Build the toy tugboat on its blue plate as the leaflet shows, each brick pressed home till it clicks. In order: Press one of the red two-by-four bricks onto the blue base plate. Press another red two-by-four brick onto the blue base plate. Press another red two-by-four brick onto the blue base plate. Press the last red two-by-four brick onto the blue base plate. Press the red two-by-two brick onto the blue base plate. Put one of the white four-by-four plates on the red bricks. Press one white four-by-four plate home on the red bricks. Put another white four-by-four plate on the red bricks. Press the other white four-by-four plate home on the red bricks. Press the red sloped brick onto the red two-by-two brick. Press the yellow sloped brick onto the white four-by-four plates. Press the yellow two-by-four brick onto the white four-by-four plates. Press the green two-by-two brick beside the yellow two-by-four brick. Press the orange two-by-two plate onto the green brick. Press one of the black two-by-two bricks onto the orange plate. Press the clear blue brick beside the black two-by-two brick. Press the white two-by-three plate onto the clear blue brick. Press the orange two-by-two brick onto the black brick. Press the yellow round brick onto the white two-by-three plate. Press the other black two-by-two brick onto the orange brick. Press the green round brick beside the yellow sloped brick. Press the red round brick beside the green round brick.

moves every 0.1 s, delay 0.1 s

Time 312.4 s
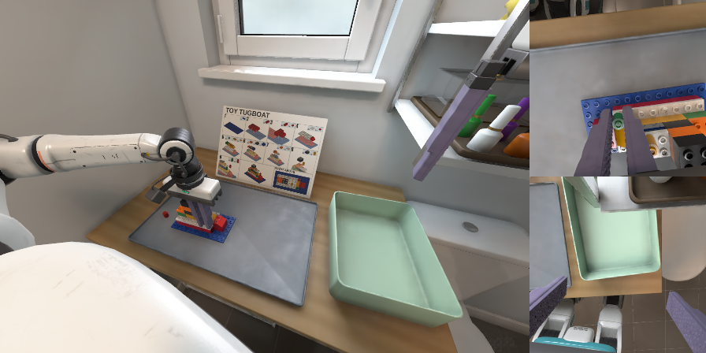C539 R571541291500600500585500448128e601487223 L457613329500600500404500529014e386539305 E531540

L500504500
L500503500
hold
L500503500
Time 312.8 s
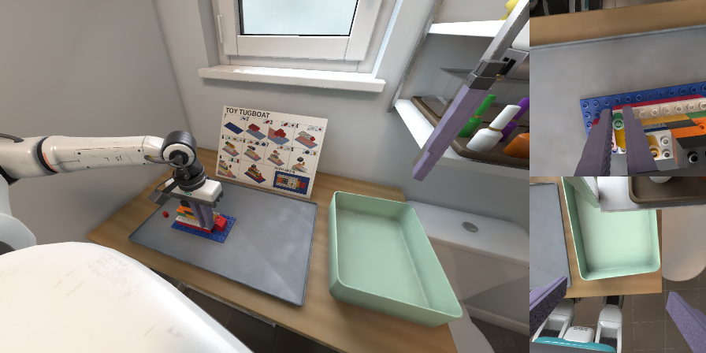C539 R571541291500600500585500448128e601487224 L457615330500600500404500529014e387540305 E531540

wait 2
L499500500
L499499500
hold
L500500500
L500502500
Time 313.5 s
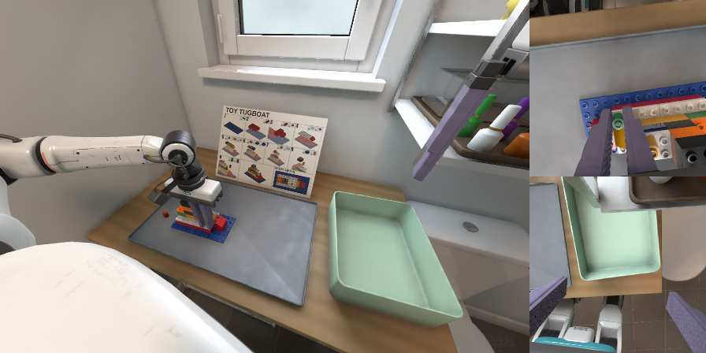C539 R571541291500600500585500448128e601487223 L457615330500600500404500529014e386539305 E531540

L500503500
L500502500
hold
hold
L500504500
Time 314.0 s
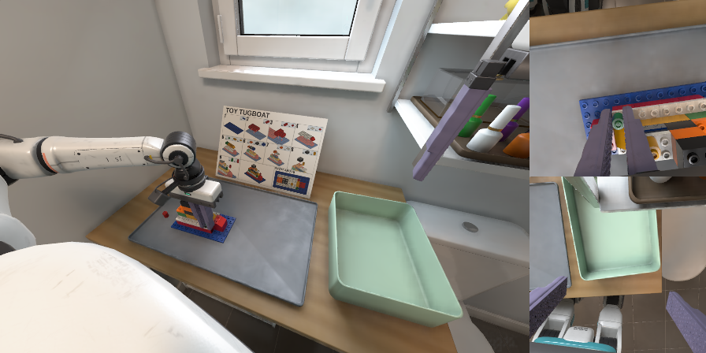C539 R571541291500600500585500448128e601487223 L457615330500600500404500529014e386539305 E531540

L500505500
L500504500
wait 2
L500502500
L500500500500500500510
L500500500500500500509
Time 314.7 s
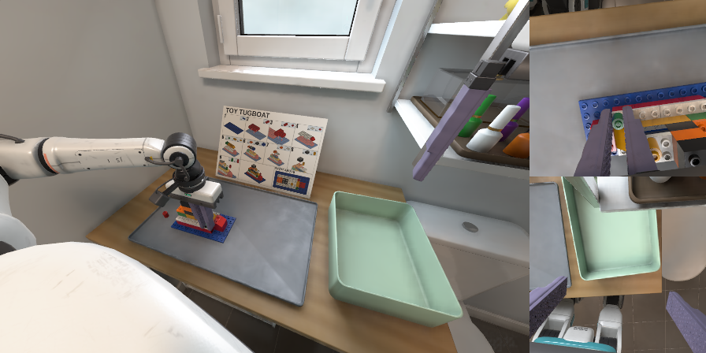C539 R571541291500600500585500448128e601487223 L457616330500600500404500529014e387540305 E531540

hold
hold
hold
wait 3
L498489496
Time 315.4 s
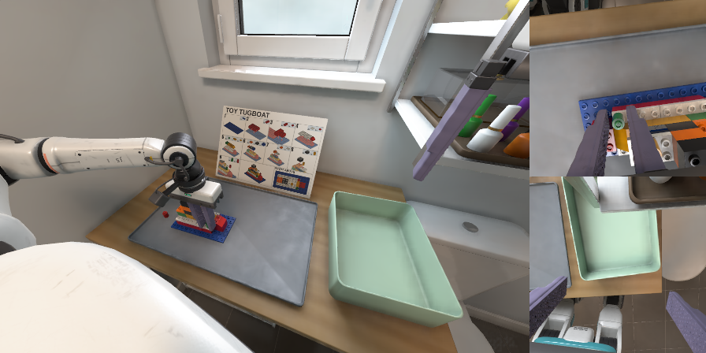C539 R571541291500600500585500448128e601487223 L457616330500600500404500529023e387540305 E531540

L496476492
L488461491
L477452494500500500506
L463457506
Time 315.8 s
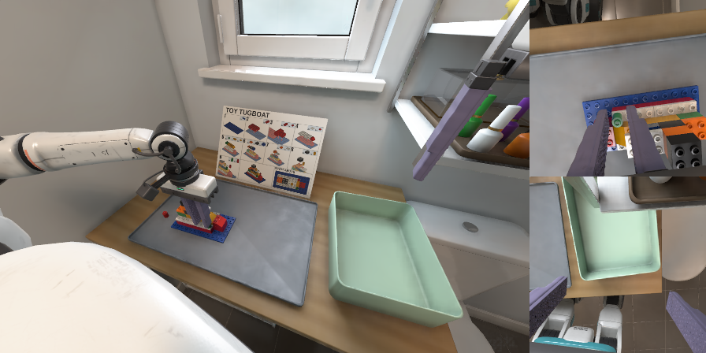C539 R571541291500600500585500448128e601487223 L453603327500600500404500529023e382537298 E531540

L452470519e483502472
L446484530e486504476
L446496535e491503482
L448512534e493500487
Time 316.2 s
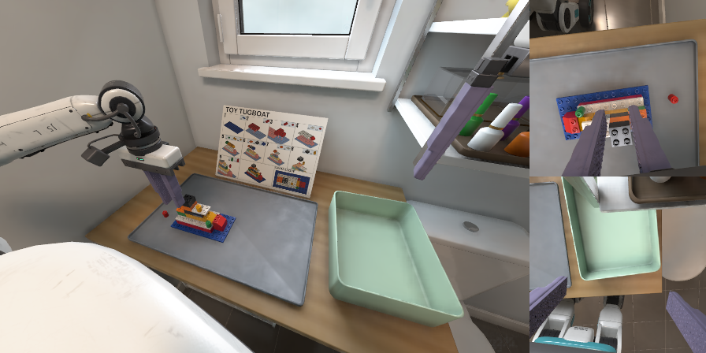C539 R571540291500600500585500448128e601487223 L436592334501600500404501529029e376538289 E531540

L454528531e495500491
L468543522e498500495
L483551512e499500500
L493542504
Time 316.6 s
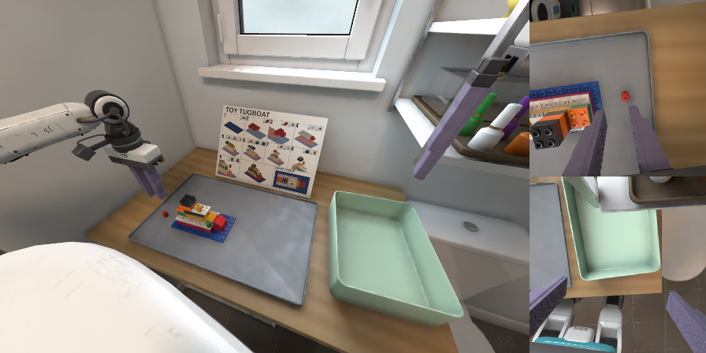C539 R571540291500600500585500448128e601487223 L416605347501600499404501529029e375538284 E531540

L498528501501500501500
L500514500
hold
hold
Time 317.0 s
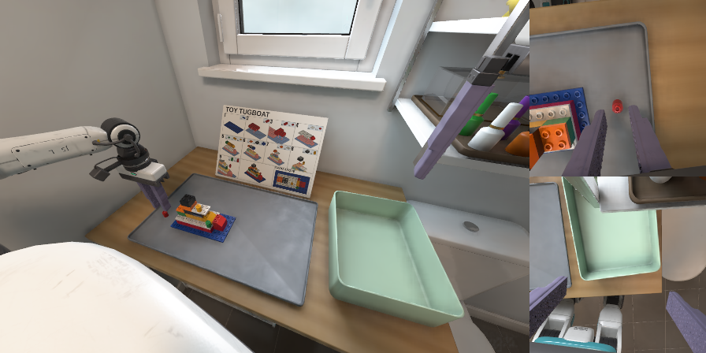C539 R571540291500600500585500448128e601487223 L415615348500600500404500529029e375537285 E531540

L500500500
L500501500
L501507501
L501512502
L501515502
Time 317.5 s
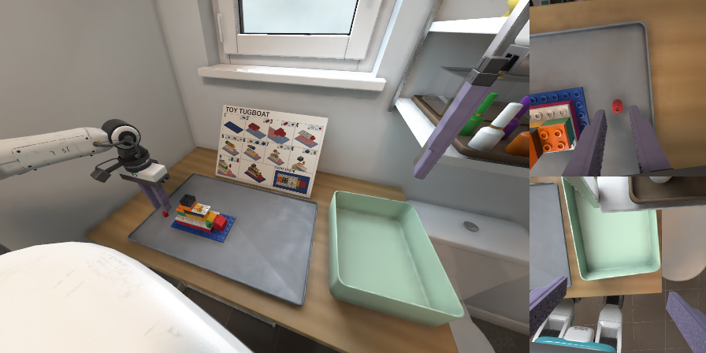C539 R571540291500600500585500448128e601487223 L415616348500600500404500529029e375537285 E531540

L500515501
L500511500
L500507500
hold
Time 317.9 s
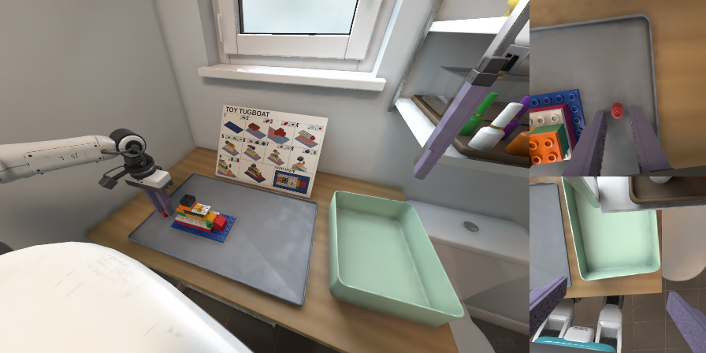C539 R571540291500600500585500448128e601487223 L415622348500600500404500529029e376537287 E531540

hold
L500500500500500500477
hold
hold
hold
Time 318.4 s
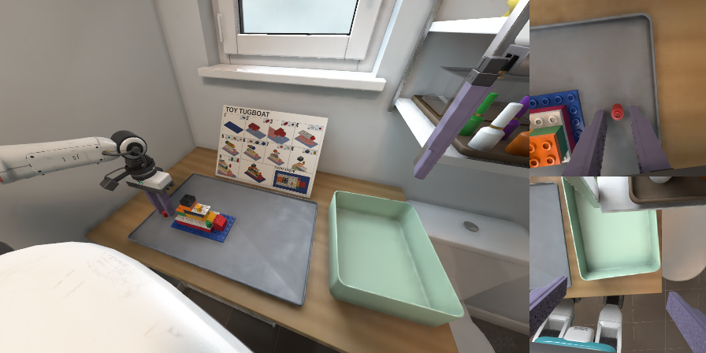C539 R571540291500600500585500448128e601487223 L415623348500600500404500529029e376537287 E531540

hold
hold
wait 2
L500489500
L500476500
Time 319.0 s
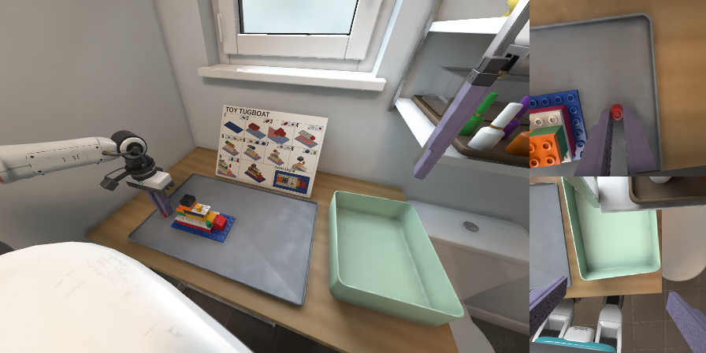C539 R571540291500600500585500448128e601487223 L415623348500600500404500529014e376537287 E531540

L500460500
L503448500
L514444502
L527449504
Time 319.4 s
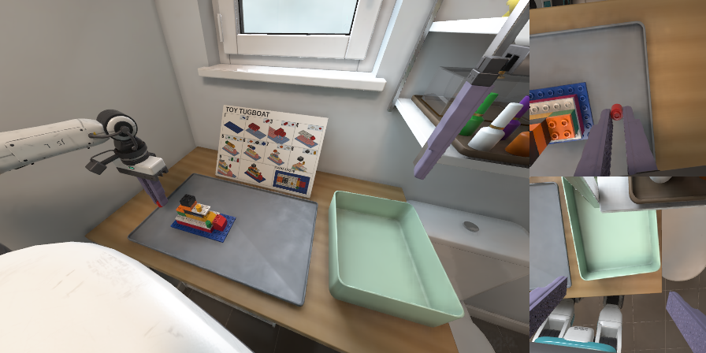C539 R571540291500600500585500448128e601487223 L416607348500600501404500529014e375537285 E531540

L543464506
L555480508
L561492509e528497543
Re501497500 L562501508e531494541
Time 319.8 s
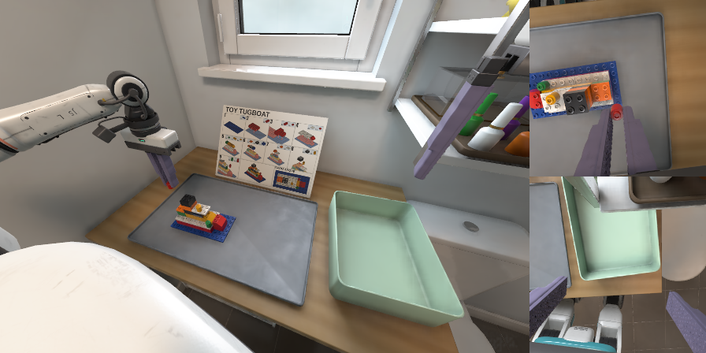C539 R571540291500600500585500448128e601487223 L433591351500600500404500529014e381537298 E531540

L559514503
L552525497
L535537488
L517543483
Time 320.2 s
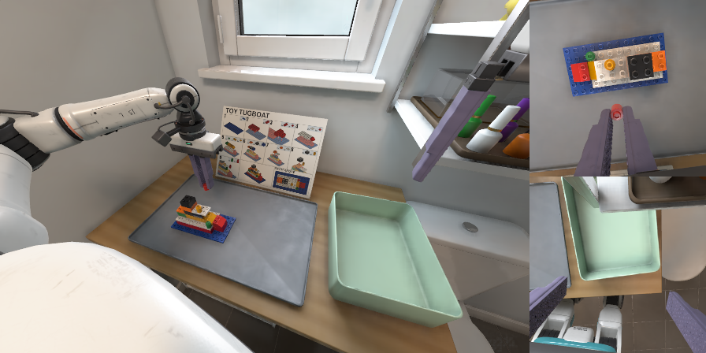C539 R571541291500600500585500448128e601487223 L458597352499600500404499529014e395537314 E531540

L504536484
L499523489
L498511494
hold
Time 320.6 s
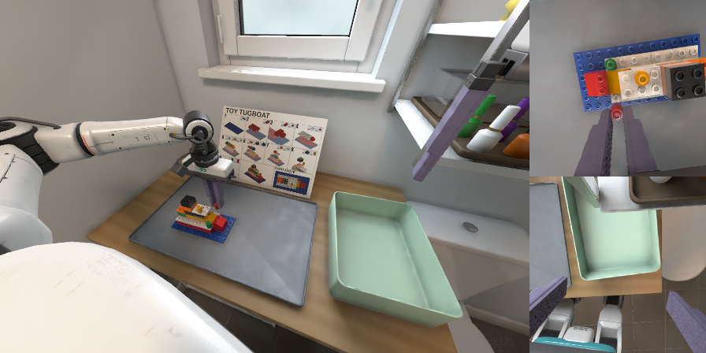C539 R571541291500600500585500448128e601487223 L462611346500600500404500529014e395540314 E531540

hold
hold
L499503498
L499507496
L499508496
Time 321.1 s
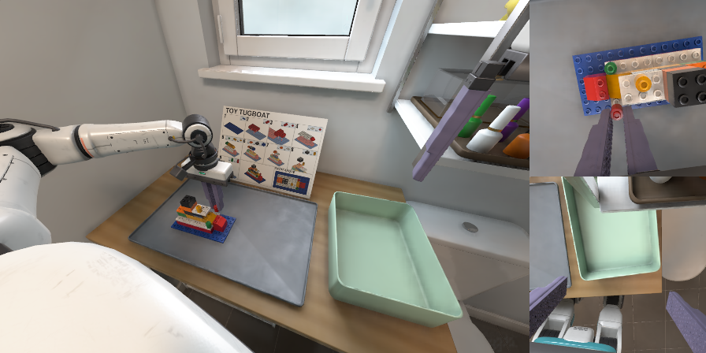C539 R571541291500600500585500448128e601487223 L462613345500600500404500529014e394540313 E531540

L499505498
L499504500
L500504500
hold
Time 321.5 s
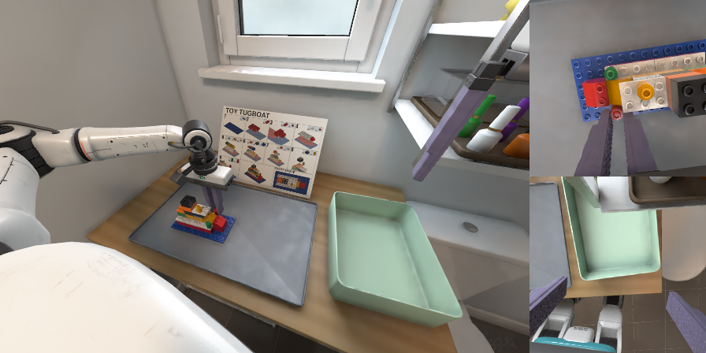C539 R571541291500600500585500448128e601487223 L461615344500600500404500529014e394541313 E531540

hold
L500503500
L500505500
hold
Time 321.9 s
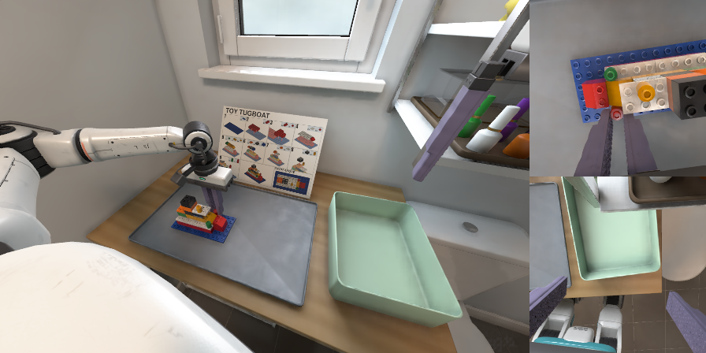C539 R571541291500600500585500448128e601487223 L462616344500600500404500529014e394541313 E531540

hold
L500501500
L500500500500500500510
L500500500500500500509
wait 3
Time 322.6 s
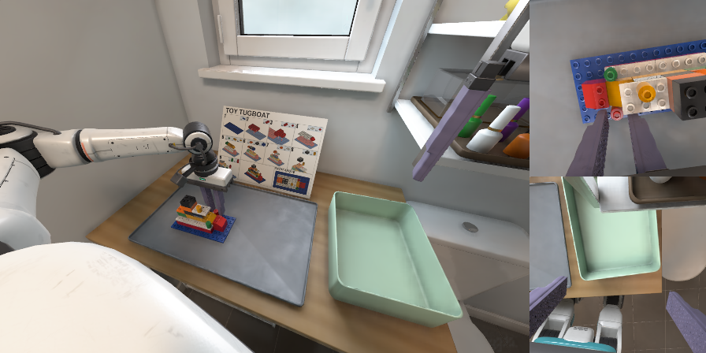C539 R571541291500600500585500448128e601487223 L462616344500600500404500529023e394541313 E531540

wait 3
L501489504
L502477509
L501461514
L494451514500500500540
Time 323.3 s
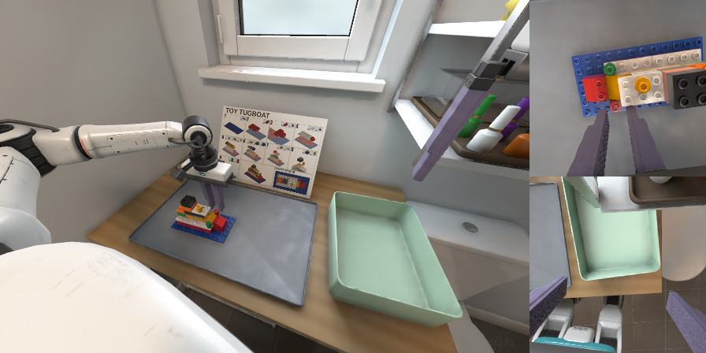C539 R571541291500600500585500448128e601487223 L462611346500600500404500529023e394540313 E531540

L474457503500500500540
L453471491500500500540
L441481484500500500540
L439486481499500500538
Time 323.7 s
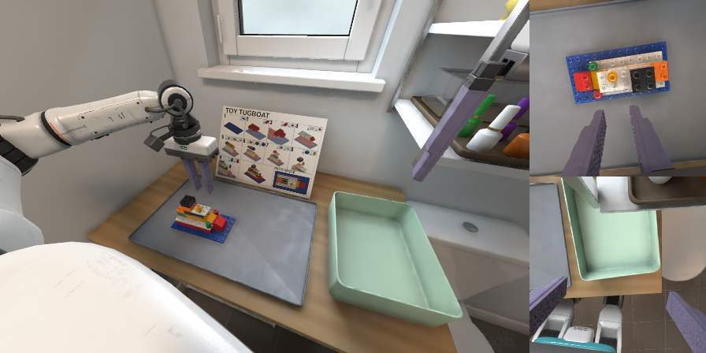C539 R571541291500600500585500448128e601487223 L451594347500600500404500529042e388537307 E531540

Re500500499 L440488480e471506451
L440488480
L443490481
L448492483e486500458
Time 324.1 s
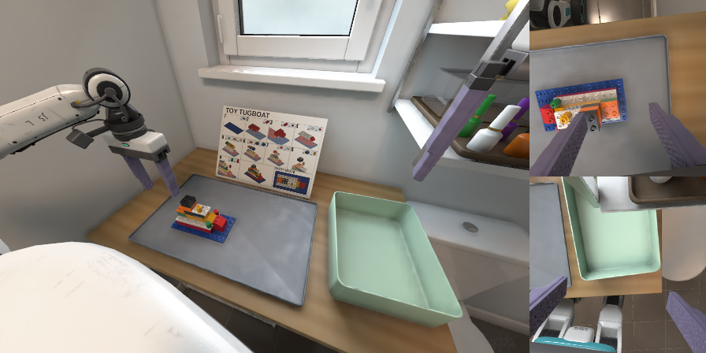C539 R571541291500600500585500448128e601487223 L422587338501600500404501529080e373540280 E531540

Re500498500 L462498488e491493468
Re499499500 L477505493e495490478
L490505497e498493489
hold
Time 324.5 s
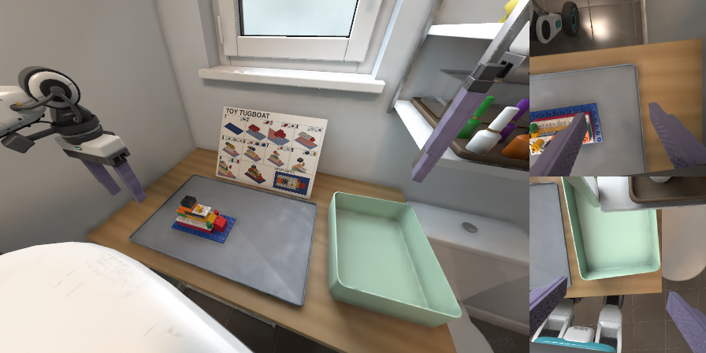C539 R571541291500600500585500448128e601487223 L407587333501600500404501529080e371537270 E531540

L500500500500500501500
hold
hold
hold
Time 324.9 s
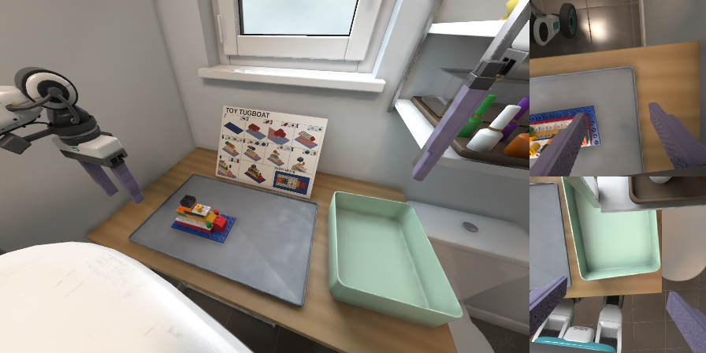C539 R571541291500600500585500448128e601487223 L407587333500600500404500529080e371537270 E531540

hold
hold
hold
hold
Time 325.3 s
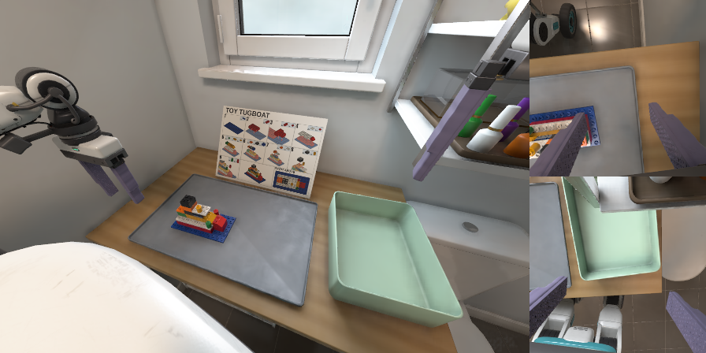C539 R571541291500600500585500448128e601487223 L407587333500600500404500529080e371537270 E531540

hold
hold
hold
hold
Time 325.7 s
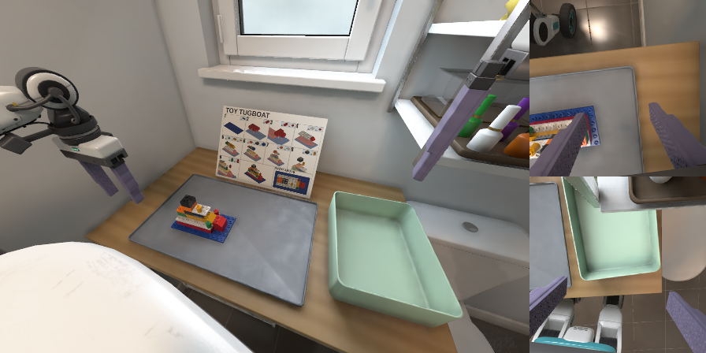C539 R571541291500600500585500448128e601487223 L407587333500600500404500529080e371537270 E531540

done
